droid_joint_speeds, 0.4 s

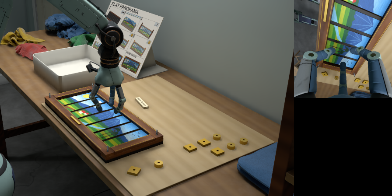R joints 14 6 116 4 50 -5, 368 -90 917, -2 2 -100, 98 -20 -3, 45, tips 0 -31 146, 26 15 146, -27 15 146. Torso joints 177. Base. Camera -246 -1220 1561, 51 75 -43, 83 -55 2

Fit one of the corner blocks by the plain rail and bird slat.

[0.32, 0.49, -0.76, 0.05, 0.27, 0.27, 0.67, 0.000, -0.005, 0.002, 0.003, 0.002, 0.002, -0.004, 0.003, 0.003, 0.000, 0.000, 0.000, 0.000]
